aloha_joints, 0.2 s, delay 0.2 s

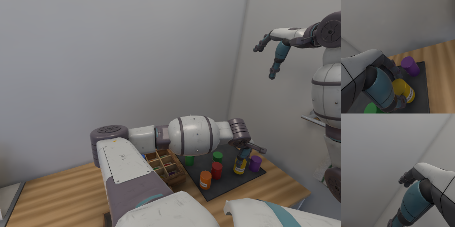R joints 90 -4 -22 109 15 -94 14, 789 99 539, 52 24 -82, 74 35 57, 119, tips 21 -14 152, 30 130 154, 6 130 155. L joints 98 52 -82 119 46 -63 51, 692 118 94, 1 0 -100, -93 37 0, 42, tips 22 -26 153, 34 -88 155, 9 -89 154. Torso joints 408. Base. Camera 62 257 663, 83 28 -48, 30 -95 -3
[1.716, 0.912, -1.431, 2.074, 0.804, -1.102, 0.896, 0.35, 0.022, -0.026, 0.153, 0.034, -0.088, 0.155, 0.009, -0.089, 0.154, 1.579, -0.077, -0.377, 1.907, 0.254, -1.635, 0.242, 1.00, 0.021, -0.014, 0.152, 0.030, 0.130, 0.154, 0.006, 0.130, 0.155, 0.408, 0.000, 0.000, 0.000]

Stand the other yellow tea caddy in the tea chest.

[1.800, 1.055, -1.394, 2.179, 0.924, -1.144, 0.878, 0.23, 0.023, -0.042, 0.150, 0.033, -0.081, 0.153, 0.009, -0.081, 0.152, 1.579, -0.077, -0.378, 1.906, 0.253, -1.635, 0.242, 1.00, 0.021, -0.014, 0.152, 0.030, 0.130, 0.154, 0.006, 0.130, 0.155, 0.408, 0.000, 0.000, 0.000]
